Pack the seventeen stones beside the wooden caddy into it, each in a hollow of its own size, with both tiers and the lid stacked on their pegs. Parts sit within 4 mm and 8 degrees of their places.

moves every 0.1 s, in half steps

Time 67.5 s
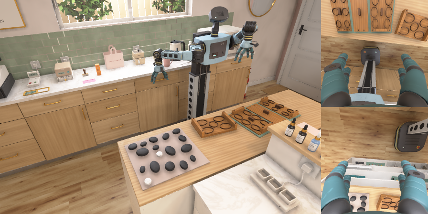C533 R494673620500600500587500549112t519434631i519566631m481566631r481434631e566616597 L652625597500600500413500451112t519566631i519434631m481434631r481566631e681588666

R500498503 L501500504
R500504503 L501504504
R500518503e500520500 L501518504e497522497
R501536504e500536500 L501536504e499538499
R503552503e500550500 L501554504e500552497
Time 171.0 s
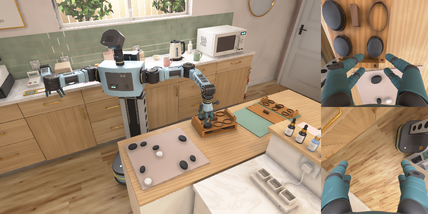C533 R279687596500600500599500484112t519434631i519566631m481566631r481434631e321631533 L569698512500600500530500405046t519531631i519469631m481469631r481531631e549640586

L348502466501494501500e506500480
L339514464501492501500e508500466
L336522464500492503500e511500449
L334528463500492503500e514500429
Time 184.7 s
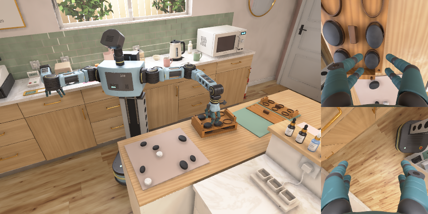C533 R279687596500600500599500484112t519434631i519566631m481566631r481434631e321631533 L585700514498600500530501405049t518532631i519467631m481467631r481533631e550640581

L582514519
L551508514
L528504508
L510500504500502497500
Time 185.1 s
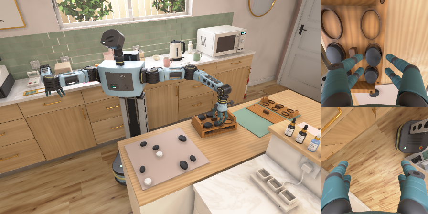C533 R279687596500600500599500484112t519434631i519566631m481566631r481434631e321631533 L596702517499600500529500404049t518532631i519467631m481467631r481533631e551641578

L504498501
hold
hold
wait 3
L497500503
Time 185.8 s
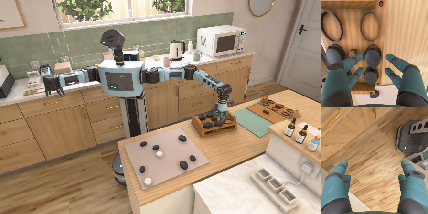C533 R279687596500600500599500484112t519434631i519566631m481566631r481434631e321631533 L597702517499600500528500404049t518532631i519467631m481467631r481533631e551641578

L496498501
hold
L499498501
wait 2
L497506503500496500500
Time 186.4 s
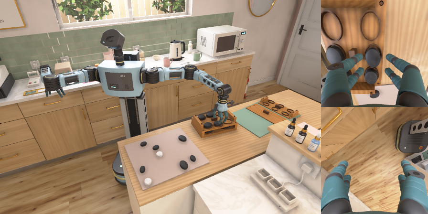C533 R279687596500600500599500484112t519434631i519566631m481566631r481434631e321631533 L596702517499600500528500404049t518532631i519467631m481467631r481533631e551640578

L493514504500492500500
L492522506500486500500
L492526506499486499500
L493530504499488499500
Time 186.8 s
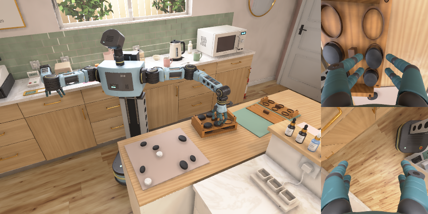C533 R279687596500600500599500484112t519434631i519566631m481566631r481434631e321631533 L595705517500600500534500406049t518532631i519467631m481467631r481533631e551641579

L494532503
L497526503
L499518501
hold
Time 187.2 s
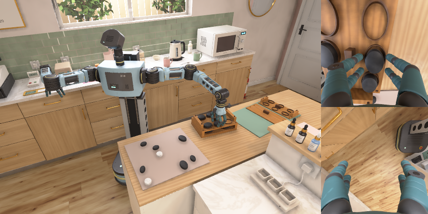C533 R279687596500600500599500484112t519434631i519566631m481566631r481434631e321631533 L595710517500600500537500407049t518532631i519467631m481467631r481533631e551641579

L499504501
hold
Lt500494500i500506500m500506500r500494500
L500498503t500487500i500512500m500512500r500488500
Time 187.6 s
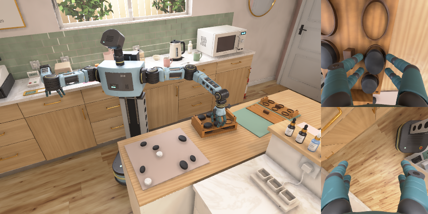C533 R279687596500600500599500484112t519434631i519566631m481566631r481434631e321631533 L594711517500600500536500407047t518531631i519468631m481468631r481532631e551641578

L500496503i500512500m500512500r500488500
Lt500498499i500502499m500502499r500498499
Lt500495497i500507497m500504498r500496498
Lt500490496i500514495m500511496r500490496
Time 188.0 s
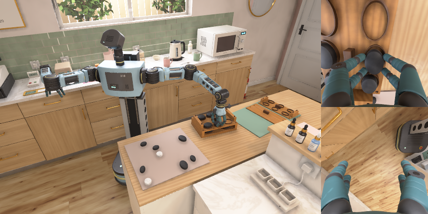C533 R279687596500600500599500484112t519434631i519566631m481566631r481434631e321631533 L595711517500600500536500407036t518526631i519474631m481476631r481524630e551641579

Lt500489497i500515496m500513496r500487496
L499500501r500489497
L500502500i500511497
L501502501500502500500
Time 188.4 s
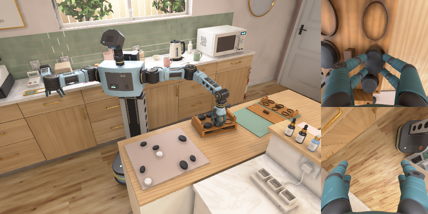C533 R279687596500600500599500484112t519434631i519566631m481566631r481434631e321631533 L595710517500600500536500407031t518524630i519477630m481478630r481522630e551641578

L503502503500504500500
L503502503500506500500
L506502503500508500500
L506504503500508500500
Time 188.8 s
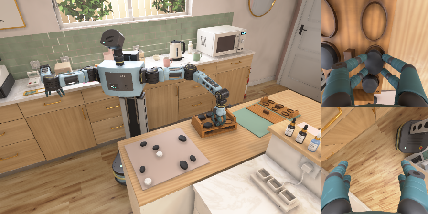C533 R278687596500600500599500484112t519434631i519566631m481566631r481434631e321631533 L595710518500600500534500406030t518523630i519477630m481478630r481522630e551641578

L509504503500508500500e499508499
L506504503500508500500
L507504501
L506504503500504500500
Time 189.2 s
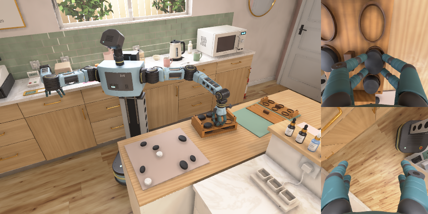C533 R278687596500600500599500484112t519434631i519566631m481566631r481434631e321631533 L596710518500600500530500405030t518523630i519477630m481478630r481522630e551642578

L504504501499504499500
hold
Lt500494498i500508498m500508498r500492498
L504504501t500498499i500503499m500503499r500497499
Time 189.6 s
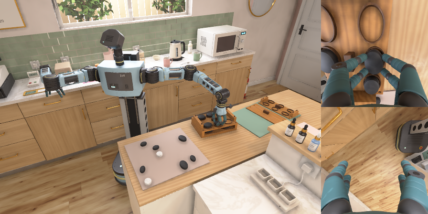C533 R278687596500600500599500484112t519434631i519566631m481566631r481434631e321631533 L596710518500600500528500404030t518523630i519477630m481478630r481522630e551642578

Lt500501500i500499500m500499500r500501500
Lt500503500i500497500m500497500r500503500
Lt500504500i500496500m500496500r500504500
L501502501
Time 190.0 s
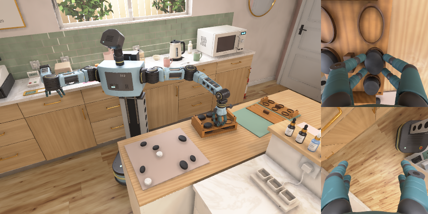C533 R279687596500600500599500484112t519434631i519566631m481566631r481434631e321631533 L596711518500600500528500404036t519526630i519474630m481475630r481525630e551642578

Li500498500m500498500r500502500
Lr500501500
Lt500501500m500498500r500501500
Lt500502501i500499501m500498501r500502501
Li500498501m500497501r500502501
Lr500502501
hold
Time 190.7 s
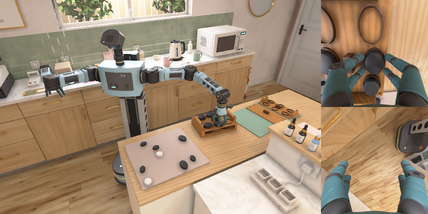C533 R279687596500600500599500484112t519434631i519566631m481566631r481434631e321631533 L596711518500600500528500404043t519530631i519470631m481471631r481529631e551642578

Lr500501500
Lr500501500
L499490501
L499476501
L494460497500502500500t500501500i500499500m500498500r500501500
L487444487500508500500
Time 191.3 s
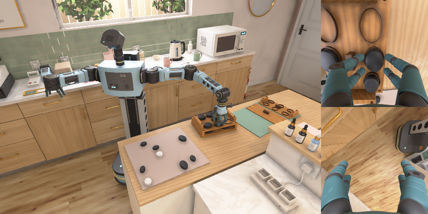C533 R279687596500600500599500484112t519434631i519566631m481566631r481434631e321631533 L596707518500600500528500404044t519530631i519470631m481470631r481530631e551641578

L470450468500518500500
L446470441500534500500i500499500
L423494413501548501500e504504456
L406510393501558501500
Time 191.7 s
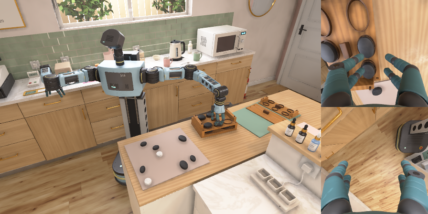C533 R279687596500600500599500484112t519434631i519566631m481566631r481434631e321631533 L589702509501600500511500401045t519531631i519469631m481469631r481530631e551640575

L396516383500564500500
L390522381499566501500
L390524381499568501500
L390526381499568501500
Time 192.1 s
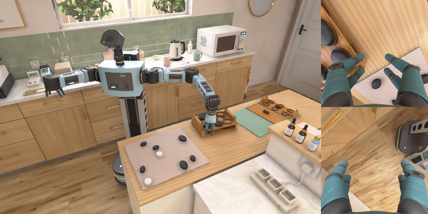C533 R279687596500600500599500484112t519434631i519566631m481566631r481434631e321631533 L571705488500600501473501404045t519531631i519469631m481469631r481530631e552640561

L390526381499568501500
L390528381499566501500
L392528379499566501500
L392528379497566500500
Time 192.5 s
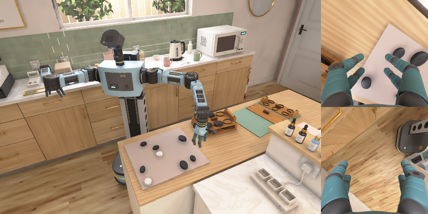C533 R279687596500600500599500484112t519434631i519566631m481566631r481434631e321631533 L553710467500600501438501422045t519531631i519469631m481469631r481530631e548641542

L394526382497566500500e437506382
L399526389497562500500
L413520403497554500500
L430516423497544500500
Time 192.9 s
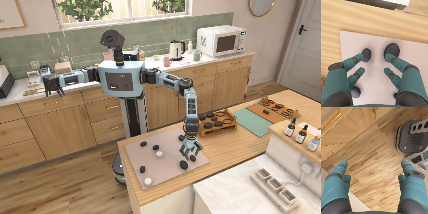C533 R279687596500600500599500484112t519434631i519566631m481566631r481434631e321631533 L536715447500600501414500450045t519531631i519469631m481469631r481530631e536643522

L452510447497530500500
L473506471497518500500
L489502486
hold
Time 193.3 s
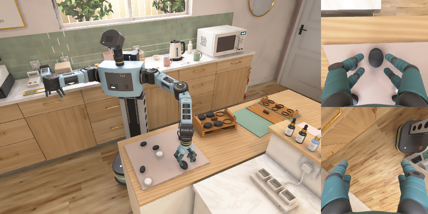C533 R278687596500600500599500484112t519434631i519566631m481566631r481434631e321631533 L529716440500600501407500462045t519531631i519469631m481469631r481530631e529645515

L500498500499500499500
hold
hold
hold
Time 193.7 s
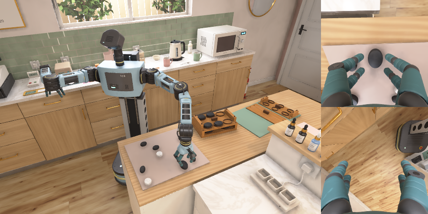C533 R279687596500600500599500484112t519434631i519566631m481566631r481434631e321631533 L529716439500600500407500462045t519531631i519469631m481469631r481530631e529645514

hold
hold
L503500503
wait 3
L497508506
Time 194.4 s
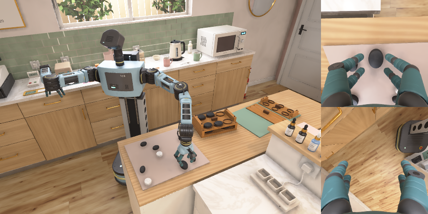C533 R279687596500600500599500484112t519434631i519566631m481566631r481434631e321631533 L530717440500600500407500462045t519531631i519469631m481469631r481530631e529645514

L494522509
L494536509
L494546506
L496540504
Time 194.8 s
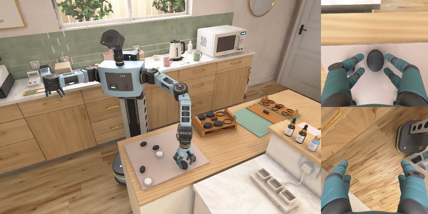C533 R279687596500600500599500484112t519434631i519566631m481566631r481434631e321631533 L529723440500600500407500462045t519531631i519469631m481469631r481530631e529646514

L499530504
hold
L500506503t500494500i500506500m500506500r500494500
L499500501t500488500i500512500m500512500r500489500
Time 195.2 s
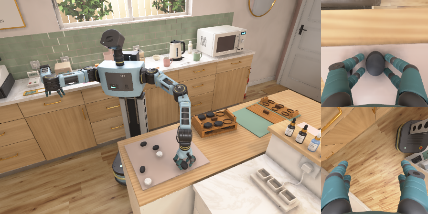C533 R279687596500600500599500484112t519434631i519566631m481566631r481434631e321631533 L529726441500600500407500462040t519527631i519472631m481471631r481528631e528648514

L499498501t500495500i500505500m500505500r500495500
Lt500495498i500508498m500508498r500492498
Lt500491496i500516495m500516495r500484495
Lt500485495i500523492m500523492r500477492
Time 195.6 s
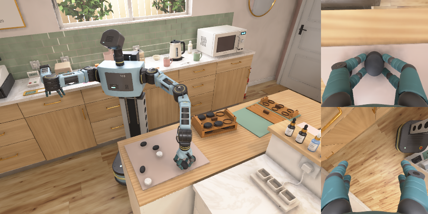C533 R279687596500600500599500484112t519434631i519566631m481566631r481434631e321631533 L528726440500600500407500462031t519523630i519476631m481476631r481524631e528648514

L500494503
L500482503t500487496
L501466504
L510444510500496500500
